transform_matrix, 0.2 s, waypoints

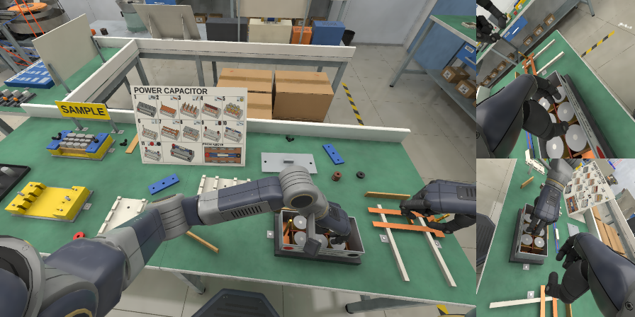R 332 -378 208, 0 0 -100, 41 91 0, 13, tips 17 27 106, 17 66 108, 6 44 74, -10 40 66, -22 40 59. L 318 -201 96, 0 0 -100, 0 100 0, 43, tips 15 -17 124, 24 -74 126, 6 -74 125, -10 -43 56, -22 -42 51. Base. Head 6 50. Camera 109 6 647, 64 7 -77, 11 -99 0
right matrix: -0.910 0.414 0.002 0.332 0.414 0.910 0.001 -0.378 -0.001 0.001 -1.000 0.208; gripper: 0.013; thumb: 0.017 0.027 0.106; index: 0.017 0.066 0.108; middle: 0.006 0.044 0.074; ring: -0.010 0.040 0.066; little: -0.022 0.040 0.059
left matrix: -1.000 -0.002 0.000 0.318 -0.002 1.000 -0.005 -0.201 0.000 -0.005 -1.000 0.096; gripper: 0.043; thumb: 0.015 -0.017 0.124; index: 0.024 -0.074 0.126; middle: 0.006 -0.074 0.125; ring: -0.010 -0.043 0.056; little: -0.022 -0.042 0.051
base: 0.000 0.000 0.000
head: 0.110 0.874

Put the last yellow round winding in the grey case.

right matrix: -0.910 0.414 0.001 0.332 0.414 0.910 0.001 -0.378 -0.001 0.001 -1.000 0.208; thumb: 0.018 0.027 0.106; index: 0.018 0.066 0.107; ring: -0.010 0.040 0.065; little: -0.021 0.040 0.059
left matrix: -1.000 -0.002 0.003 0.322 -0.002 1.000 -0.003 -0.190 -0.003 -0.003 -1.000 0.138; gripper: 0.050; thumb: 0.015 -0.014 0.124; index: 0.024 -0.080 0.126; middle: 0.006 -0.079 0.125; ring: -0.010 -0.040 0.060; little: -0.022 -0.041 0.054
